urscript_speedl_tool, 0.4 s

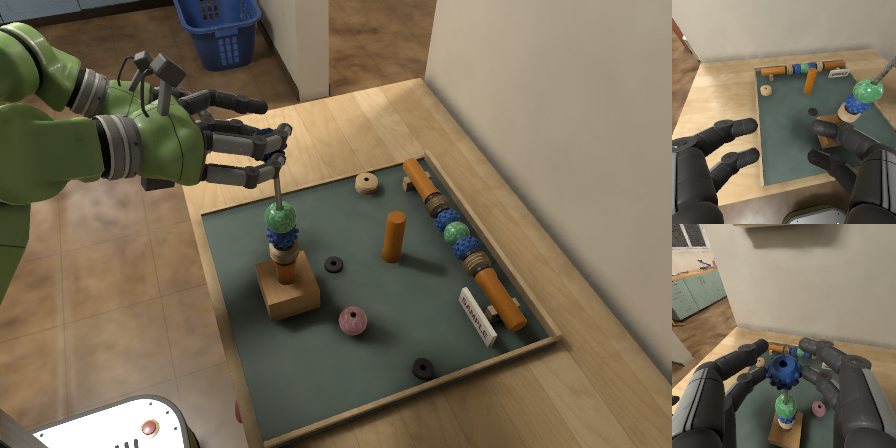R -77 384 462, 77 34 54, 58 0 -82, 33, tips 18 -24 146, 18 25 147, -18 27 147, -18 -28 147. L -188 512 594, 79 61 13, 16 0 -99, 53, tips 18 34 134, 18 -35 134, -18 -34 134, -18 34 134. Base. Camera 731, 1 76 65, 100 -1 0

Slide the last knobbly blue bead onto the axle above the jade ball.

speedl(in_tool([-0.018, 0.000, 0.023, 0.00, 0.00, 0.00]), a=5) # right
rq_move(189) # right
set_thumb([0.000, 0.000, 0.000]) # right
set_index([0.000, 0.000, 0.000]) # right
set_middle([0.000, -0.003, -0.003]) # right
set_ring([0.000, 0.005, -0.003]) # right
speedl(in_tool([0.000, 0.000, 0.000, 0.00, 0.00, 0.00]), a=5) # left
rq_move(147) # left
set_thumb([0.000, 0.000, 0.000]) # left
set_index([0.000, 0.000, 0.000]) # left
set_middle([0.000, 0.000, 0.000]) # left
set_ring([0.000, 0.000, 0.000]) # left
set_base([0.000, 0.000, 0.000])
